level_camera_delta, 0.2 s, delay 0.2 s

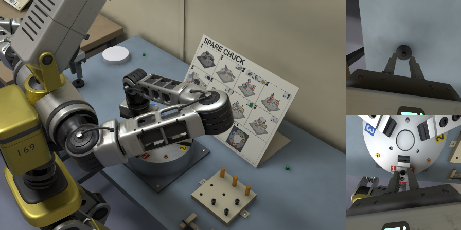R -104 888 874, 1 100 0, 89 -1 -45, 22. L -402 974 1313, 0 100 0, 70 0 -72, 34. Base. Camera 1032, 0 68 74, 100 1 0

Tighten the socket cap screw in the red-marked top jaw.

R500500500499398500478 L500500500 B500500500
